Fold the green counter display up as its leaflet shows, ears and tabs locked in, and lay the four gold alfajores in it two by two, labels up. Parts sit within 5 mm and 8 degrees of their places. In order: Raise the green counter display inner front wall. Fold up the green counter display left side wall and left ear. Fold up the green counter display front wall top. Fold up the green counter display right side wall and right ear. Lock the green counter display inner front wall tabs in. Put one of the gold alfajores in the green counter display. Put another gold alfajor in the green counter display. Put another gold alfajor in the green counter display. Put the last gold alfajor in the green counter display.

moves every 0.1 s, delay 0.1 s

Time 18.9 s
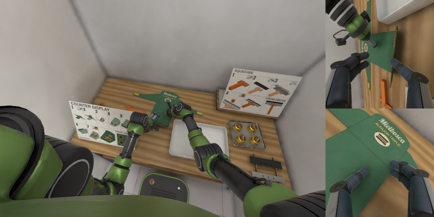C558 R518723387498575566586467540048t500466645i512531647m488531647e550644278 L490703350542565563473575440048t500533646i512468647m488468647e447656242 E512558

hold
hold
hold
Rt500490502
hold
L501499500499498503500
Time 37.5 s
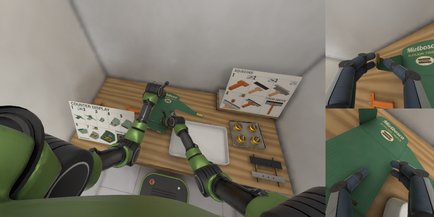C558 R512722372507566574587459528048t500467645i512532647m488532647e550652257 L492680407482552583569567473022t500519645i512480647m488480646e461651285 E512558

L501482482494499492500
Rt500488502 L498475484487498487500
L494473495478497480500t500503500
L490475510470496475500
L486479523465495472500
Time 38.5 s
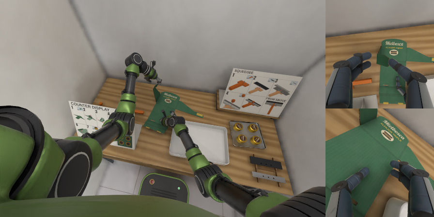C558 R512722372507567574587459529047t500467646i512532647m488532647e550652257 L487669411516592536592500460038t500528645i512473647m488473646e456636312 E512558

L499503501497500497500
hold
hold
hold
Rt500487501 L499509501500500499500
L497518501
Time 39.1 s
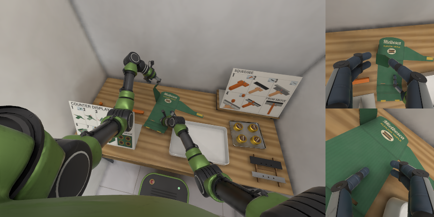C558 R512722372507566574587459528047t500467646i512532647m488532647e550652257 L486670412520592532592494460038t500528645i512473647m488473646e454633315 E512558

L496527501499501498500
L496531501499501497500t500497500i500504500m500504500
L498532501t500489500i500511500m500511500
L499531500t500497499i500503499m500503499
L500529499t500491498i500507498m500507498
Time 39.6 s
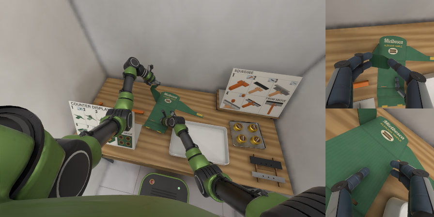C558 R512722372507566574587459528047t500467646i512532647m488532647e550652257 L485680412523592531591491460031t500525645i512477647m488476647e453633316 E512558

L501526498t500491497i500507498m500507498
L502524498t500487496i500511497m500510498
Rt500487500 L502520499t500490496i500509497m500509498
L502514499t500492498i500508498m500507499
Lt500495499i500505499m500505499
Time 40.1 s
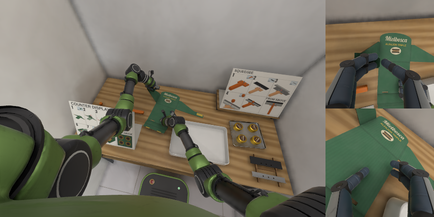C558 R512722372507566574587459528047t500467646i512532647m488532647e550652257 L486691412523592531591491460005t500510641i512489643m488488644e453633316 E512558

Rt500487501 Lt500496500i500504500m500504500
Lt500499501m500502501
Lt500498500i500503500m500502500
Lt500496499i500504499m500504499
Li500504500
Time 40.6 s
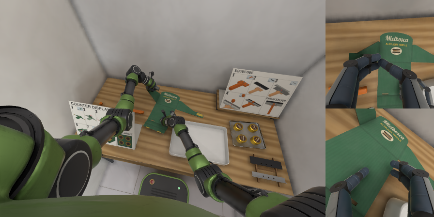C558 R512723372507566575587459528048t500467645i512532647m488532647e550652257 L486693412523592531591491460000t500505641i512494643m488494643e453633316 E512558

Lt500496499i500504499m500504499
Rt500487502 Lt500501502i500500501m500500501
Lt500505505i500499503m500498503
Lt500504504m500499503
Lt500501503i500501502m500501502
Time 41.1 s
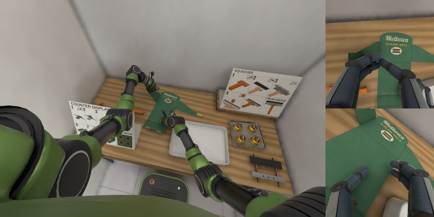C558 R512722372507566575587459528048t500467645i512532647m488532647e550652257 L486693412523592531591491460000t500507644i512494645m488494645e453633316 E512558

Lt500501500i500499500m500499500
Rt500488501 Lt500494497i500505498m500504498
Lt500488494i500509496m500508496
Lt500486493i500511495m500510496
R500501497 Lt500491496i500508497m500507497
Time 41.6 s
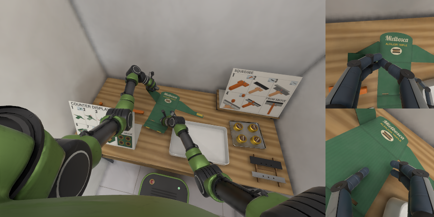C558 R512722372507566574587459528048t500467646i512532647m488532647e550652257 L486693412523592531591491460000t500503643i512497645m488497645e453633316 E512558

R500495497 Lt500498500i500502500m500501500
R499489496 Lt500501501i500500501m500499501
R498484495t500491501 L499499498
R498481495t500499500 L497498497500498500500i500501499
R499481495t500508499 L495498496500496500500t500499500m500501500
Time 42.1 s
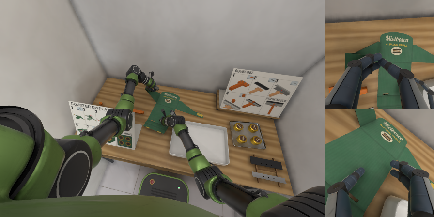C558 R512718370507567574586459529059t500456647i512532647m488532647e551653254 L486693411523592531591491460000t500505644i512496646m488496646e453633315 E512558

R500487496t500511499 L494499495500494500500
L493500495500494500500
L493500495500493500500
L492499496500493500500
R500499499 L492499495500493500500
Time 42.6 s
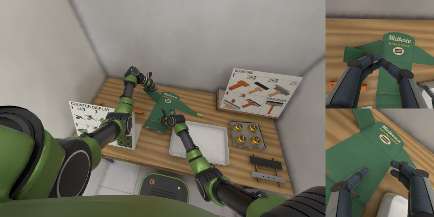C558 R512715370508567574586459529048t500466646i512532647m488532647e551653253 L483693410521592533594490467000t500505645i512496646m488496646e453636312 E512558

L492499495500493500500
L493499495500493500500
L493500495500493500500
hold
hold
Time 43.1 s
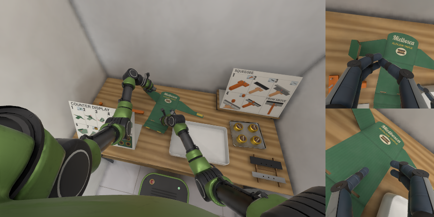C558 R511715370508567574586459529048t500466646i512532647m488532647e551653253 L480693409517592534597490477000t500505645i512496646m488496646e452640307 E512558

hold
hold
R501499499
hold
L501498498
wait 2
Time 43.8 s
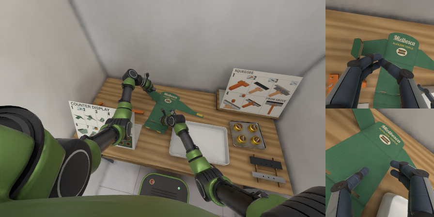C558 R512715370508567574586459529048t500466646i512532647m488532647e551653253 L479693409517592534597490478000t500505645i512496646m488496646e452640306 E512558

hold
L506498495501503500500
L511497492501506500500t500502500i500498500m500497500
L515496488500509500500t500509501i500491501m500491501
L517495487500510500500t500513501i500487501m500487501
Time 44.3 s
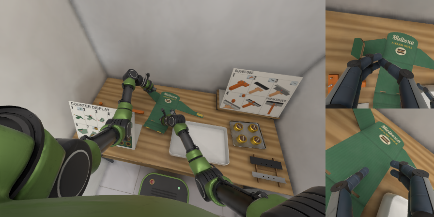C558 R512715370508567574586459529048t500466646i512532647m488532647e551653253 L482693407519592534596490474000t500506645i512495646m488495646e452640306 E512558

L517493486500511500500t500512501i500488501
L516492485500510500500t500503500i500497500m500497500
L512488482500508500500t500507500i500493500m500493500
L507483481500506500500t500514500i500486500m500486500
L501475481t500517500i500483500m500483500
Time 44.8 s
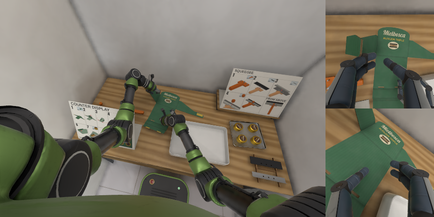C558 R512715370508567574586459529048t500466646i512532647m488532647e551653253 L487690402523592532592490462017t500518646i512484647m488484647e454641304 E512558

L497469484499502499500t500512500
L492463492498502497500
L489460502497503495500
L488460513497503493500
L488464520497504491500
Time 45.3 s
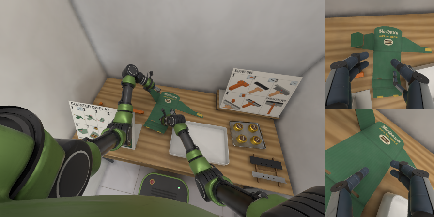C558 R512715370508567574586459529048t500466646i512532647m488532647e551653254 L486677398526592530590487458050t500534646i512467647m488467647e452642303 E512558

L491476526496504491500
L495487528496504491500
L498496525497503493500
L500500520498502495500
L500500511499501497500
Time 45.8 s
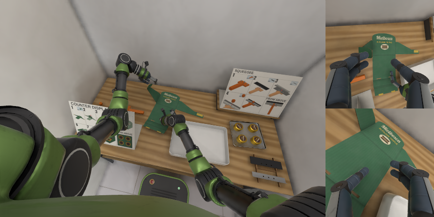C558 R512715370508567574586459529048t500466646i512532647m488532647e551653253 L483669407539589523585474455050t500534646i512467647m488467647e449632316 E512558

hold
hold
L501499499
hold
hold
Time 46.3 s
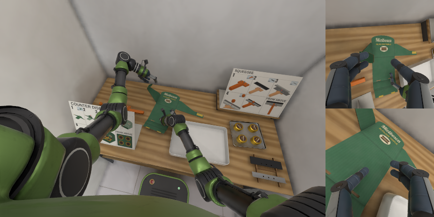C558 R512715369508567574586459529048t500466646i512532647m488532647e551653253 L483669411542588522584472454050t500534646i512467647m488467647e448628320 E512558

R501508501 L492506504502499502500t500497499i500502499m500502499
R501517502500501500500 L482514509503498505500t500492499i500506499m500506499
R501524503500502500500 L471523514504497507500t500497499i500502499m500503499
R501524504 L466529517505496509500t500492498i500506499m500507499
R501517503 L473532514505497508500t500502501i500499501m500499501
